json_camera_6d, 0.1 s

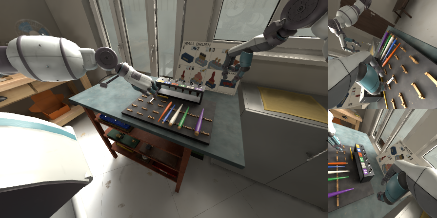R 295 -140 484, -1 77 64, -34 -60 72, 13, tips 22 34 153, 23 81 155, 8 55 93. L -70 -79 595, 29 37 88, -91 -18 37, 9, tips 22 -37 153, 24 -79 155, 8 -54 93. Camera 390, 0 -77 -64
{"right": {"position": [0.295, -0.140, 0.484], "rotation": [-0.940, 0.212, -0.268, -0.342, -0.603, 0.721], "gripper": 0.013, "thumb": [0.022, 0.034, 0.153], "index": [0.023, 0.081, 0.155], "middle": [0.008, 0.055, 0.093]}, "left": {"position": [-0.070, -0.079, 0.595], "rotation": [-0.294, 0.912, -0.286, -0.912, -0.178, 0.370], "gripper": 0.009, "thumb": [0.022, -0.037, 0.153], "index": [0.024, -0.079, 0.155], "middle": [0.008, -0.054, 0.093]}}

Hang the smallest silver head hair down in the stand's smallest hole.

{"right": {"position": [0.295, -0.140, 0.485], "rotation": [-0.940, 0.212, -0.268, -0.341, -0.603, 0.721], "gripper": 0.013, "thumb": [0.022, 0.034, 0.153], "index": [0.023, 0.081, 0.154], "middle": [0.008, 0.055, 0.093]}, "left": {"position": [-0.072, -0.071, 0.598], "rotation": [-0.324, 0.914, -0.243, -0.903, -0.222, 0.369], "gripper": 0.009, "thumb": [0.021, -0.036, 0.153], "index": [0.024, -0.079, 0.155], "middle": [0.008, -0.054, 0.093]}}
